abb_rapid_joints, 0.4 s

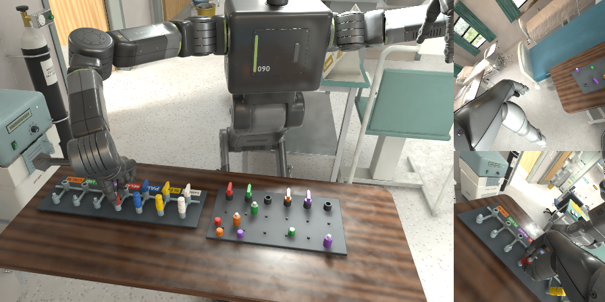R joints 103 53 -116 69 -68 111 15, 419 -437 921, -1 0 -100, -100 1 1, 7, tips 14 35 124, 24 56 126, 6 57 125, -10 42 56, -22 42 51. L joints 120 65 -64 120 95 -107 56, 354 268 1226, 0 0 -100, -100 0 0, 96, tips 15 12 123, 21 -106 124, 4 -106 125, -13 -107 122, -28 -104 102. Torso joints 283. Base. Camera 1052 -239 1476, -82 8 -57, 9 100 0
T_ROB_R: MoveAbsJ [102.6,52.7,-116.3,69.5,-68.5,111.4,15.1], vmax, fine, tool0;
T_ROB_R: g_MoveTo 6.5;
T_ROB_R: Set_thumb [14.2,34.5,124.2];
T_ROB_R: Set_index [23.6,55.5,126.0];
T_ROB_R: Set_middle [5.6,56.6,125.0];
T_ROB_R: Set_ring [-9.9,41.8,56.1];
T_ROB_R: Set_little [-22.0,41.7,51.3];
T_ROB_L: MoveAbsJ [120.4,64.5,-64.4,120.5,95.3,-106.8,55.9], vmax, fine, tool0;
T_ROB_L: g_MoveTo 96.0;
T_ROB_L: Set_thumb [15.1,12.0,123.1];
T_ROB_L: Set_index [21.1,-105.7,124.2];
T_ROB_L: Set_middle [4.0,-106.2,125.3];
T_ROB_L: Set_ring [-12.5,-106.9,121.6];
T_ROB_L: Set_little [-28.1,-104.4,102.2];
Set_torso [283.1];
Set_base [0.0,0.0,0.0];

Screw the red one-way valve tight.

T_ROB_R: MoveAbsJ [100.5,61.9,-112.6,65.4,-48.8,98.0,57.1], vmax, fine, tool0;
T_ROB_R: g_MoveTo 0.0;
T_ROB_R: Set_thumb [17.4,53.7,116.6];
T_ROB_R: Set_index [21.0,43.4,121.2];
T_ROB_R: Set_middle [5.4,47.8,120.7];
T_ROB_R: Set_ring [-9.9,43.7,55.3];
T_ROB_R: Set_little [-21.4,41.3,51.6];
T_ROB_L: MoveAbsJ [120.2,64.6,-64.5,120.6,95.2,-106.6,55.9], vmax, fine, tool0;
Set_torso [284.4];
